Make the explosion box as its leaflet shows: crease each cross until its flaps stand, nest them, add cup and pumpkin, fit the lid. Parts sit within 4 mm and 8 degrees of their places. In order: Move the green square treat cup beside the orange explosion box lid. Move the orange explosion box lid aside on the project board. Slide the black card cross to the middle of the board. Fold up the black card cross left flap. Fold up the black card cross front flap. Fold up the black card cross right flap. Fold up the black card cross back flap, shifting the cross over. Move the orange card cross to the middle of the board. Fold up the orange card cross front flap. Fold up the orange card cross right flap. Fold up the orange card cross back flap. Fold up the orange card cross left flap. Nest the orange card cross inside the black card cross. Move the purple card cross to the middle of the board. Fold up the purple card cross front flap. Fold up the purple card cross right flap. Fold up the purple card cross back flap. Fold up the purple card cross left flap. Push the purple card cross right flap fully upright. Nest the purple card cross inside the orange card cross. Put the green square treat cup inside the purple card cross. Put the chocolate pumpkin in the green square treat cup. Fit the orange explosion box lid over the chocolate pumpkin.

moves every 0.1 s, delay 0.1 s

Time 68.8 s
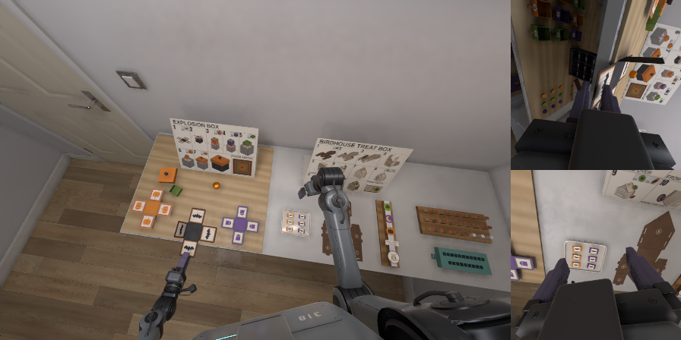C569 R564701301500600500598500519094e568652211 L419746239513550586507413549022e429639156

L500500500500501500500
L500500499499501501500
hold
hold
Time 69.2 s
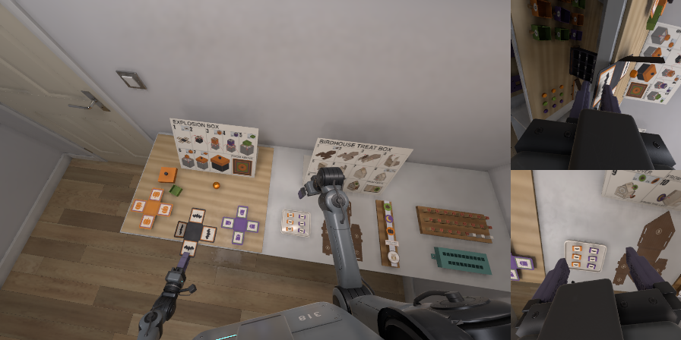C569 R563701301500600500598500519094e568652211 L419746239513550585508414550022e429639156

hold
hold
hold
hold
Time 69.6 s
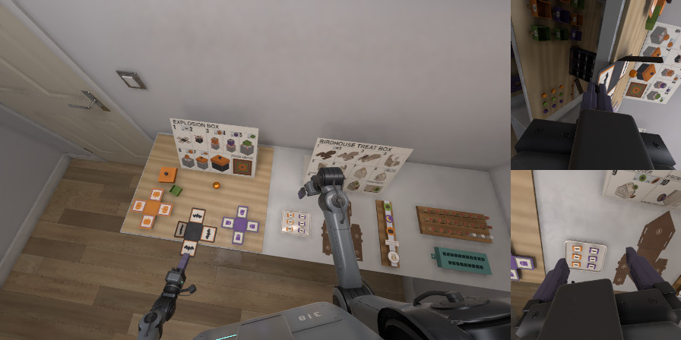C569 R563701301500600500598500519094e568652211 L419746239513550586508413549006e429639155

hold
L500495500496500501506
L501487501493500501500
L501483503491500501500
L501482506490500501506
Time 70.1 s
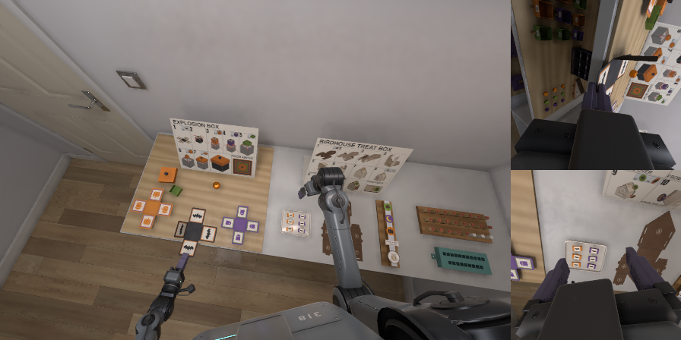C569 R563701301500600500598500519094e568652211 L419742240513555583509416554004e430637152

L501481509490500502500
L502483510489500502506
L502486511484500502500
L502489512478500503506
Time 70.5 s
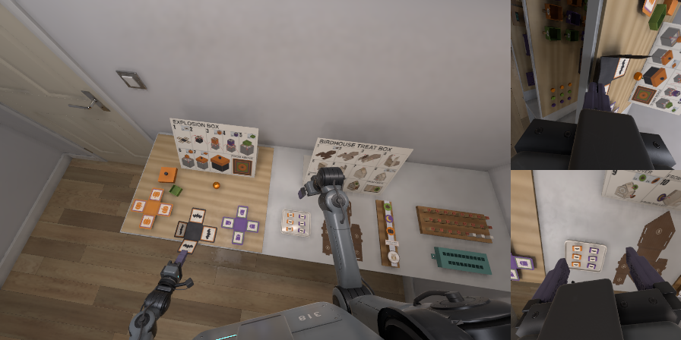C569 R564701301500600500598500519094e568652211 L420734243511569572511427568001e431632145

L502491512475500504490
L502492512475500504500e484509518
L502493513474500503500e483515528
L501495514474500503500e489522539
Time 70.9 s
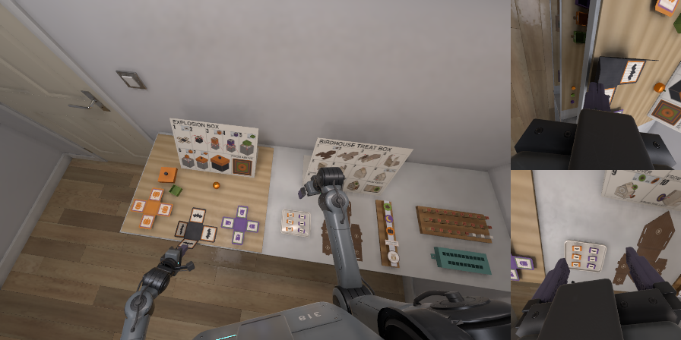C569 R564701301500600500598500519094e568652211 L421730249507590542514457589000e427634148

L502497514474501504500e500527549
L502498514474500504500
L501500515473500504500
L501501516473500504500
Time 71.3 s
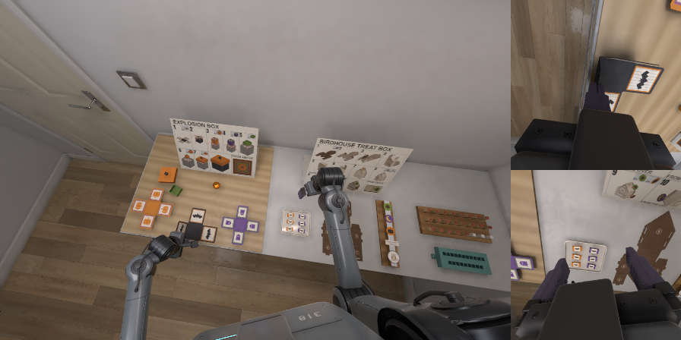C569 R564701301500600500598500519094e568652211 L421729255499600500516500599000e431648176

L503503516474500504500
L505504515475501503500
L505506515479501502500
L505508516486500501500
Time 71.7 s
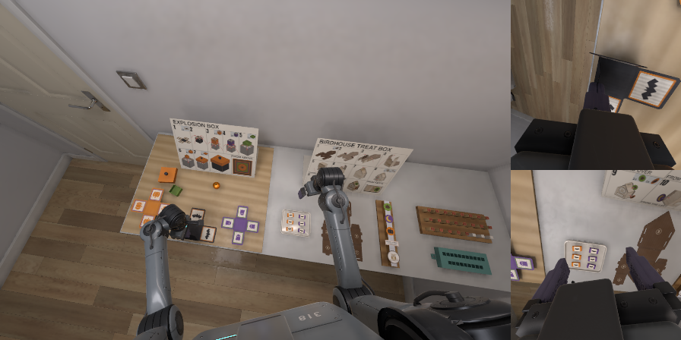C569 R564701302500600500598500519094e568652211 L422730262494594465515535592000e439652204

L505512517493500501500
L505516518
L504519516501500499506
L504521513502500499506
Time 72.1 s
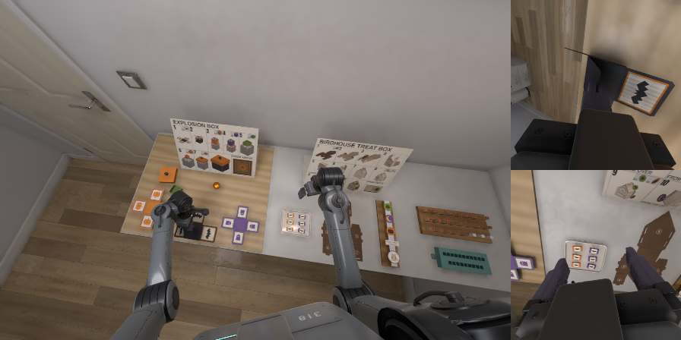C569 R563701302500600500598500519094e568652211 L423735270493590458515543589004e433649217

L503522509502500499506
L502520506502500499506
L502513502502500499506
L501506500
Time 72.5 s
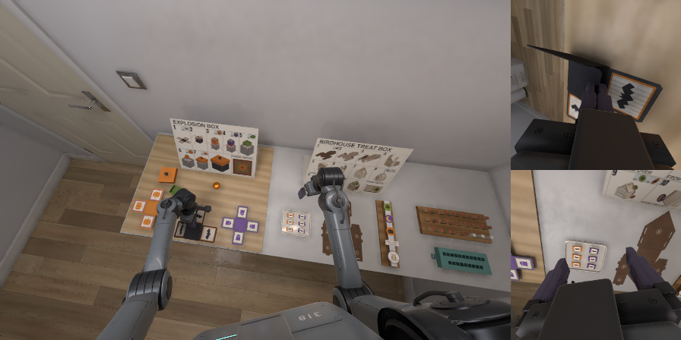C569 R564701302500600500598500519094e568652211 L424742273493591459515542590007e430647222

L501502499501499500506
hold
hold
L500501500
hold
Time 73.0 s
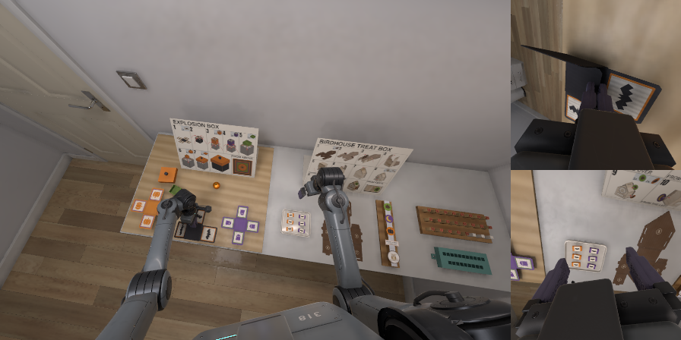C569 R564701301500600500598500519094e568652211 L424743273493591459514541590007e430647222

hold
hold
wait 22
L501492499503500499500
L500484497506500499500
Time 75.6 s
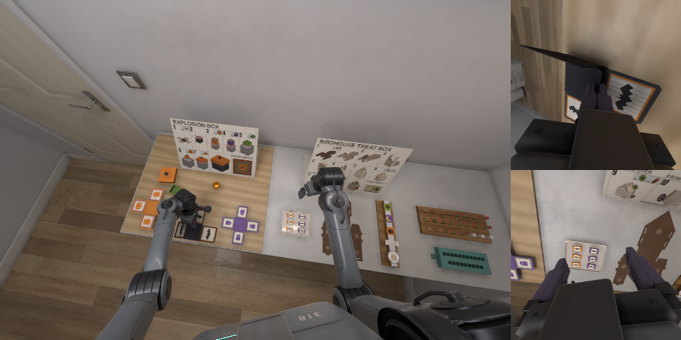C569 R564701302500600500598500519094e568652211 L424741273494592461514539591007e430648220

L499481492507501499500
L498480488508500498506
L498481484508500498506
L497484481508500499506e512505468
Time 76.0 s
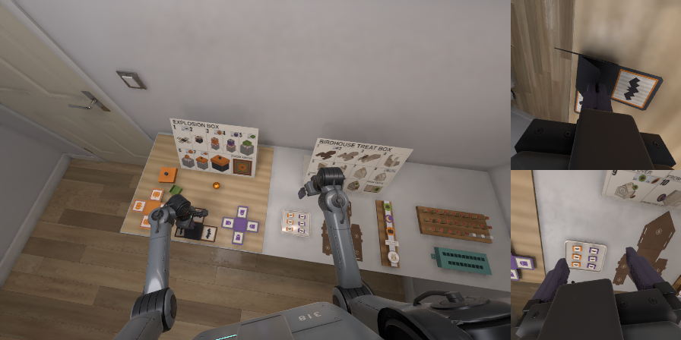C569 R564701301500600500598500519094e568652211 L424734270496596471515529594004e434650209

L497487479508500499506e509503468
L496490478509500499506e506500463
L496494478514500498506
L496497479520500497490
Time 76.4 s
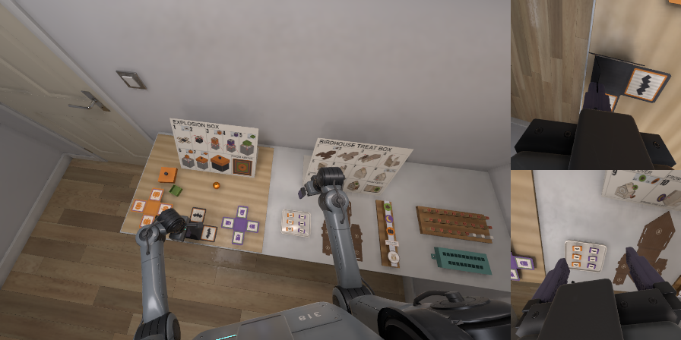C569 R564701302500600500598500519094e568652211 L422728260498599489516512598001e436651188

L497500479524500496500
L497502481524502496500
L494502487518511496500
L490501496510521498500
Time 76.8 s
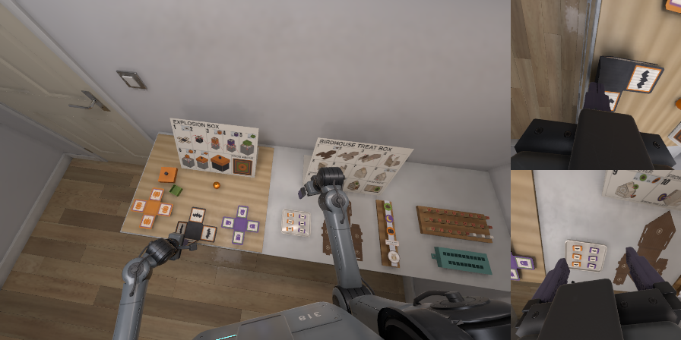C569 R563701301500600500598500519094e568652211 L420728252503598517519482597000e422642166

L486501504504528499500
L485500506501532499500e465493521
L486500508500533500500
L487500510500534500500
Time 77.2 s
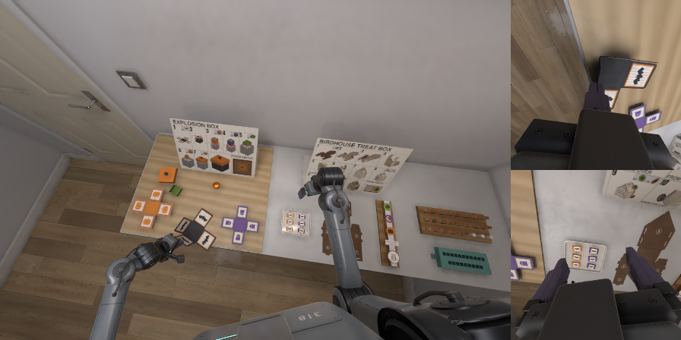C569 R563701301500600500598500519094e568652211 L414728255515597519562476575000e406636169

L489500512500534500500
L489500514500533500500
L492500515499533500500
L494500515499533500500
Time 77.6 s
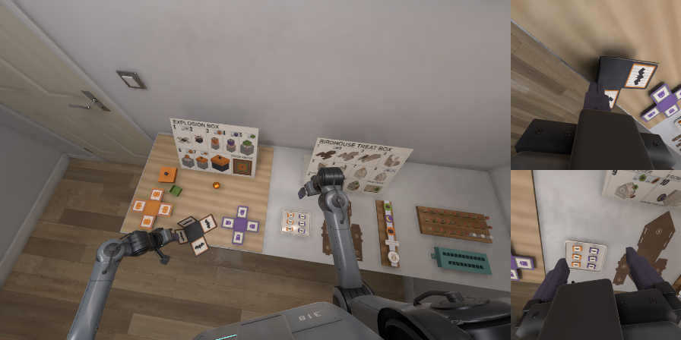C569 R564701301500600500598500519094e568652211 L410728260522597509591476535000e396635185

L496500515500532500500
L498500514500529500500
L500501512500524500500
L500501509500517500500
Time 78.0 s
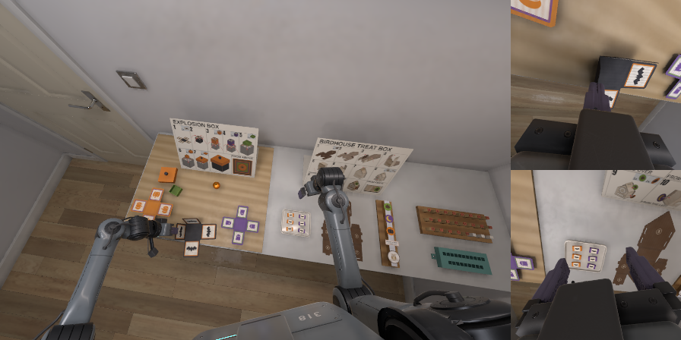C569 R564701302500600500598500519094e568652211 L409728267524597499597476492000e393633199

L500500504500509500500
L501500502
hold
hold
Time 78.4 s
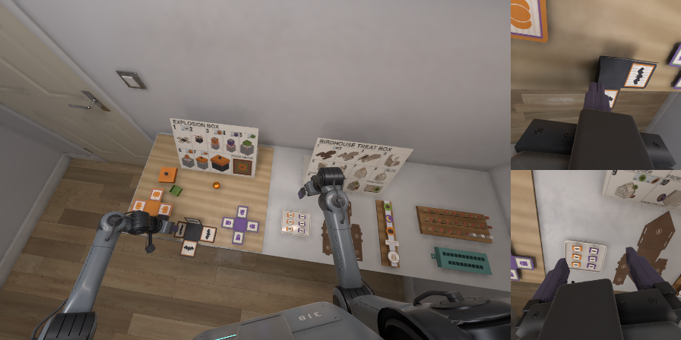C569 R564701301500600500598500519094e568652211 L409728268524597496596476485000e393633202

hold
hold
L500501500
hold
L501501500
hold
hold
L501501500500500500522
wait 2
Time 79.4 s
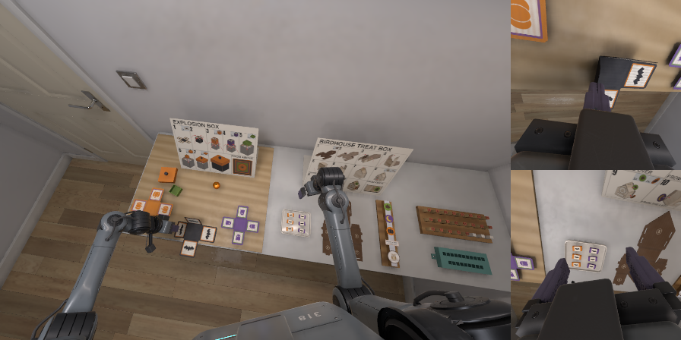C569 R563701301500600500598500519094e568652211 L409728268524597496596476485000e393633202

L500501500
hold
hold
L500495500
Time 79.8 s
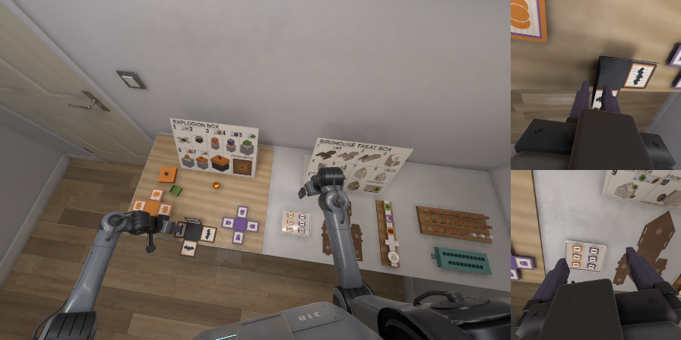C569 R564701301500600500598500519094e568652211 L409728268524597496596476485022e393633202

L500486500
L501484495500493500500e489491488
L505489486501480498500e489491470
L509496478502470496500
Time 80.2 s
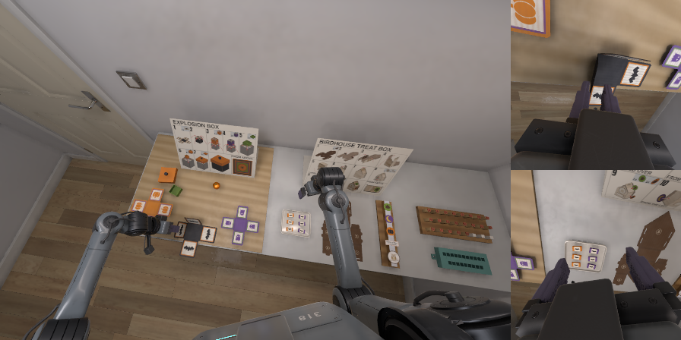C569 R563701302500600500598500519094e568652211 L410723265525597501597475498022e390631196

L510500475503465495500
L510502474504462496500
L509503473504462496500
L509503474504462496500
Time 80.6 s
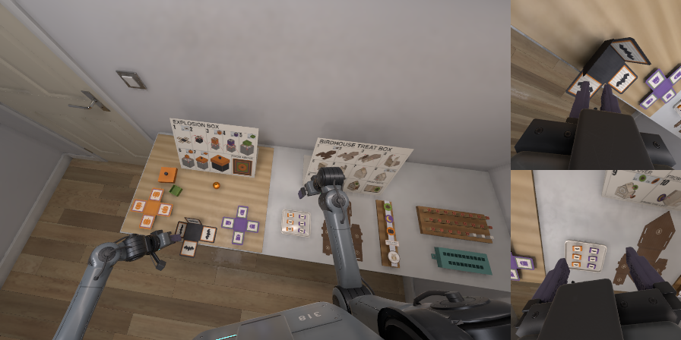C569 R563701301500600500598500519094e568652211 L414723254525595520582468548022e394629171

L508503475504462496500
L508504473504462495500
L507505472504462495500
L506512474509466494500
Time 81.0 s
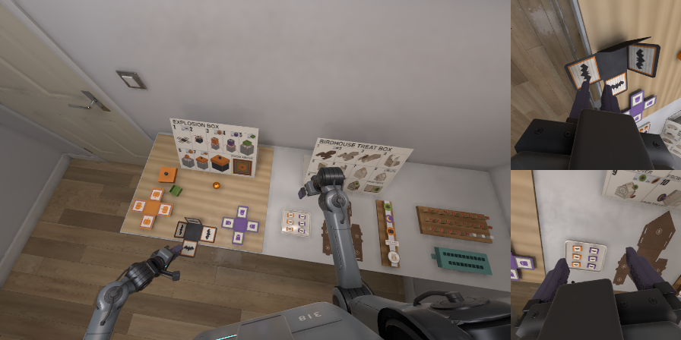C569 R563701301500600500598500519094e568652211 L417724244517592535546461580022e405627153

L504524478519473492500
L502533482526483493500
L500536488529493495500
L500534495529498496500
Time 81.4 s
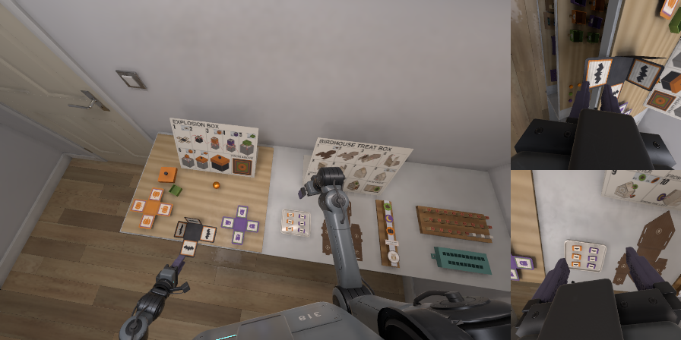C569 R564701301500600500598500519094e568652211 L418737234511572569511430571022e428629142

L501528502524500497500
L503520509517500498500
L503510516509500499500
L503503516
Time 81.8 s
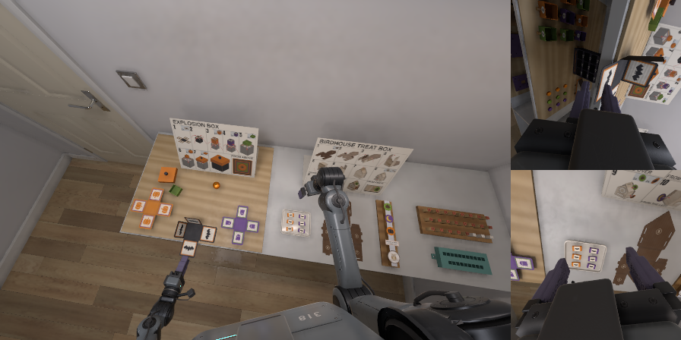C569 R564701302500600500598500519094e568652211 L418746236513551585508414551022e428637152

L501500509
hold
hold
hold
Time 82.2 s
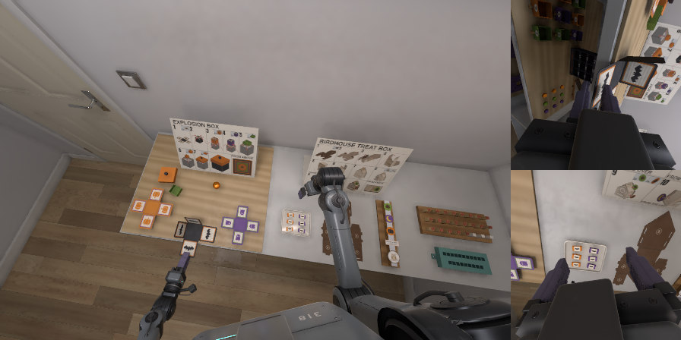C569 R564701301500600500598500519094e568652211 L419746239513551585508414550022e428639155

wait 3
L500500499500500500478
L499500499501500500500
L499500499
hold
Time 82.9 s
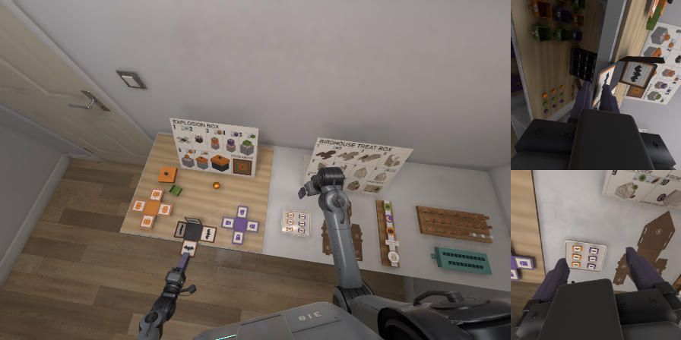C569 R564701301500600500598500519094e568652211 L418746239513550586508413549007e428639155

hold
hold
hold
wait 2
L501494500495500500506
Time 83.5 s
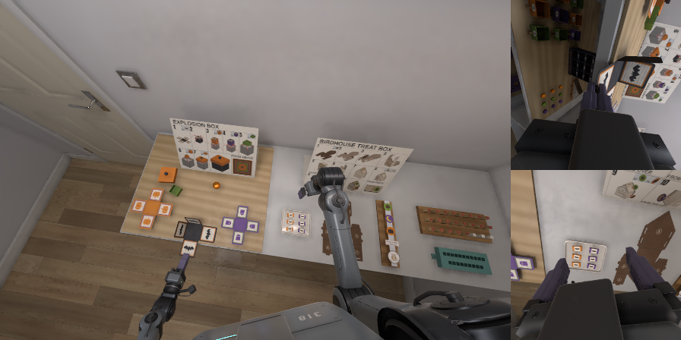C569 R563701301500600500598500519094e568652211 L418746239513549586508413548005e428639155

L501486501492500501500
L501482504491500501500
L502482506490500501506
L501481509489500502500
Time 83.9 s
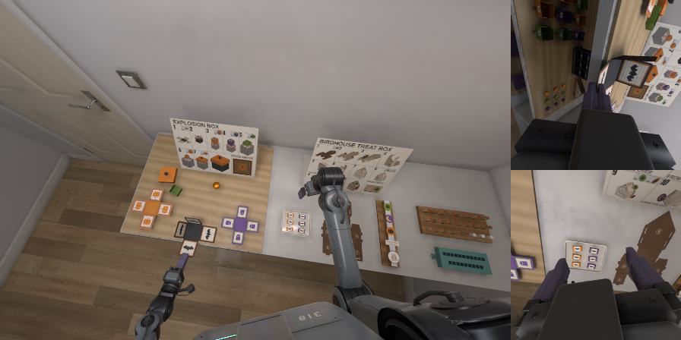C569 R564701301500600500598500519094e568652211 L419741240513556582509417556004e429635149

L501483511488500502506
L502486512483500502500
L502489512477500503490
L502491513474500504500
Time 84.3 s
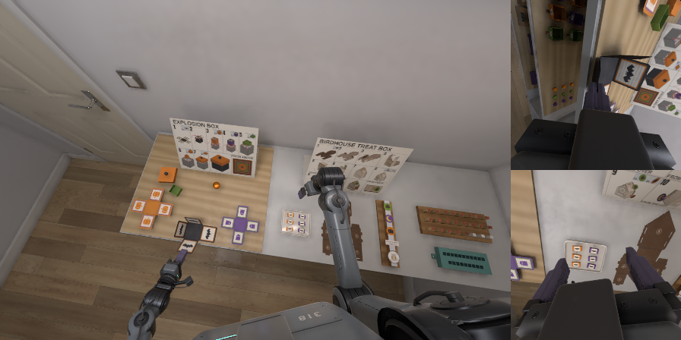C569 R564701301500600500598500519094e568652211 L420733244511572568511431571001e429631144

L502492513473500504500
L502493514473501504500
L502495514473500504500
L502497515472500504500
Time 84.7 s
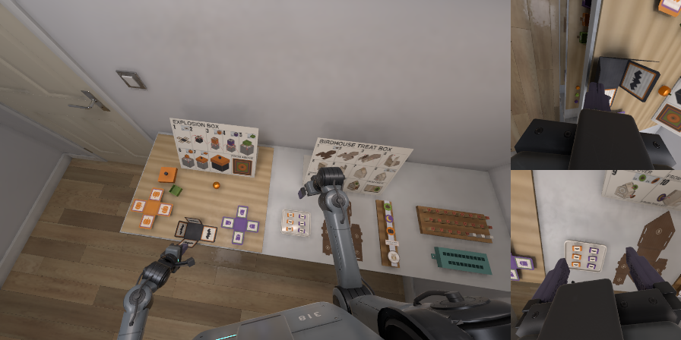C569 R564701301500600500598500519094e568652211 L421730250506594535515465592000e424636153

L502499516472500504500
L501500517473500504500
L503502516473500504500
L505504516475501503500
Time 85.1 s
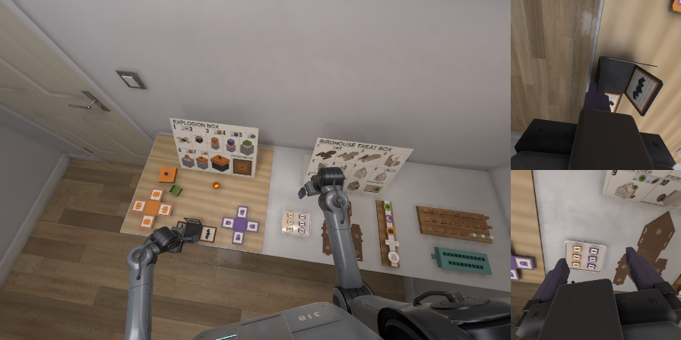C569 R564701301500600500598500519094e568652211 L421729257498600491515510598000e436651188

L506505517480501502500
L505508518489500501500
L505513520
L505518520502500499500
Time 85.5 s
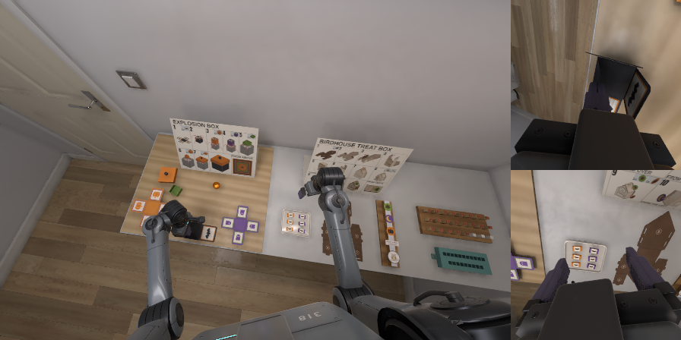C569 R564701301500600500598500519094e568652211 L422731265494594467515534593001e436651207

L505521517504500499500
L504522512
L503521508503500499497e483494510
L502514503503500499497
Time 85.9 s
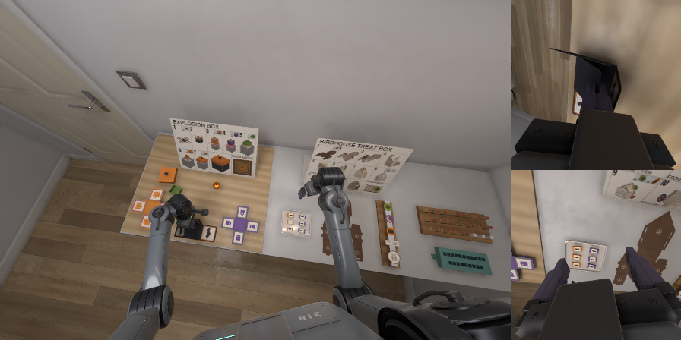C569 R563701302500600500598500519094e568652211 L424737272495595469515532594006e431649212

hold
hold
L501504498501500500506
hold
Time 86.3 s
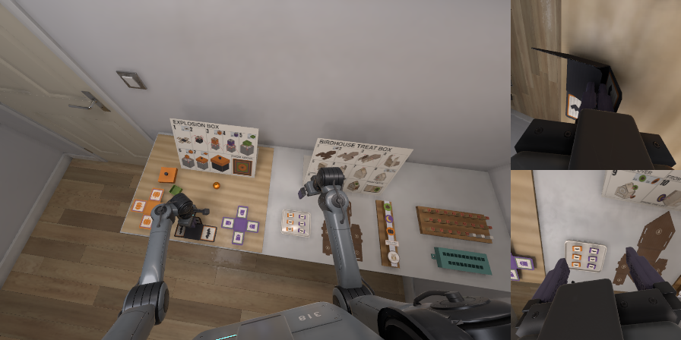C569 R564701302500600500598500519094e568652211 L424740273495595470515530594007e428649214

hold
L501501499
hold
hold
hold
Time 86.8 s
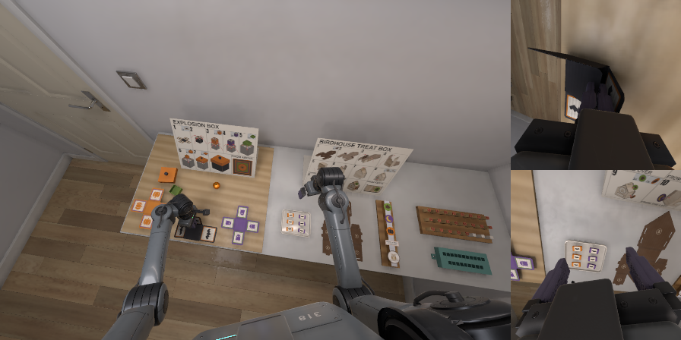C569 R563701302500600500598500519094e568652211 L424741273495595471515530594007e428649214

hold
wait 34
L500492498502500499500
L500484495504500499500
L499481490504500499500
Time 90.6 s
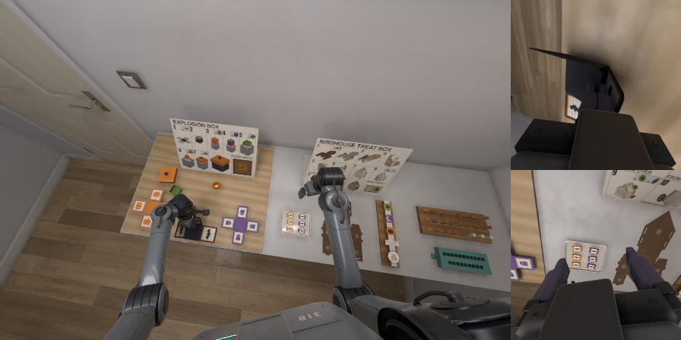C569 R564701302500600500598500519094e568652211 L424739273495596472515529595007e429649212

L498481486504500499506
L497483482505500499506
L496486479505500500506
L496490478507500499506
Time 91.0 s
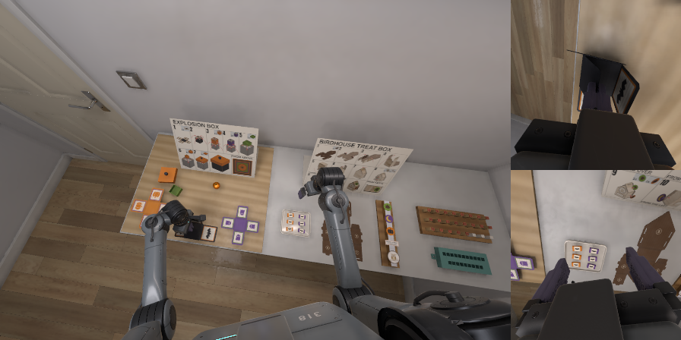C569 R564701301500600500598500519094e568652211 L423730266497598480516520597003e436652197

L496493479511500499500
L495496478516499498506
L495499480519501497490e457478437
L494500487515512496500e456478457
